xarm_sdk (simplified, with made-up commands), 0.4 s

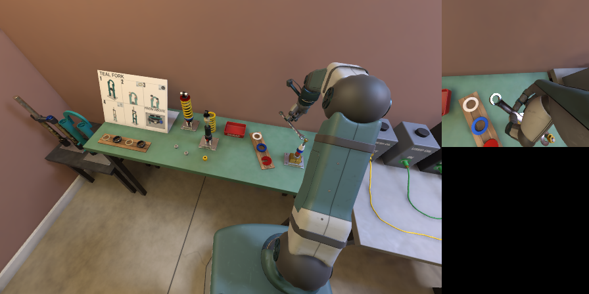R 625 -112 198, -20 49 -85, 49 -70 -52, 1, tips 17 34 107, 19 55 108, 7 45 63. Base. Camera 14 176 798, 60 3 -80, 4 -100 0
arm.set_servo_cartesian([625.3, -112.3, 198.1, -148.7, -5.5, 31.4])
arm.set_gripper_position(10)
arm.move_thumb(17.2, 33.8, 107.0)
arm.move_index(18.9, 55.0, 108.3)
arm.move_middle(6.8, 44.9, 63.1)
base.move(0.0, 0.0, 0.0)

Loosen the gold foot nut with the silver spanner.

arm.set_servo_cartesian([621.3, -117.7, 197.9, -148.7, -5.5, 31.4])
arm.set_gripper_position(2)
arm.move_thumb(18.8, 40.6, 103.0)
arm.move_index(19.7, 49.1, 105.4)
arm.move_middle(6.7, 44.9, 64.0)
base.move(-0.1, 0.0, 0.0)
